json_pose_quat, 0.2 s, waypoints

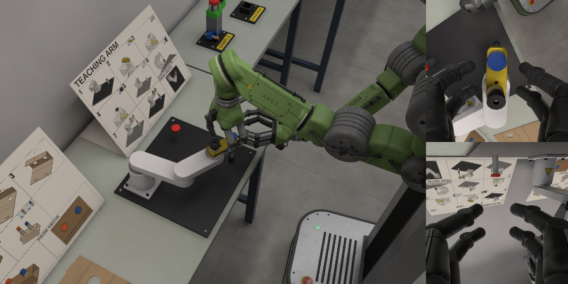R 488 -3 105, 98 19 1, -19 98 0, 34, tips 19 -25 146, 18 25 146, -18 25 147, -18 -25 147. L 508 133 207, 0 1 -100, -77 64 1, 56, tips 19 36 146, 18 -36 146, -18 -35 146, -18 35 147. Base. Camera 321 846 1155, 18 -58 -80, -95 -30 0
{"right": {"position": [0.488, -0.003, 0.105], "rotation": [0.706, -0.065, 0.702, 0.068], "gripper": 0.034, "thumb": [0.019, -0.025, 0.146], "index": [0.018, 0.025, 0.146], "middle": [-0.018, 0.025, 0.147], "ring": [-0.018, -0.025, 0.147]}, "left": {"position": [0.508, 0.133, 0.207], "rotation": [0.001, 0.424, -0.905, -0.004], "gripper": 0.056, "thumb": [0.019, 0.036, 0.146], "index": [0.018, -0.036, 0.146], "middle": [-0.018, -0.035, 0.146], "ring": [-0.018, 0.035, 0.147]}, "base": [0.000, 0.000, 0.000]}

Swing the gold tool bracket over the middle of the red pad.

{"right": {"gripper": 0.035, "middle": [-0.018, 0.024, 0.147], "ring": [-0.018, -0.026, 0.147]}, "left": {"position": [0.508, 0.134, 0.190], "rotation": [-0.001, 0.424, -0.905, -0.003], "index": [0.018, -0.036, 0.147], "middle": [-0.018, -0.036, 0.146], "ring": [-0.018, 0.036, 0.146]}}
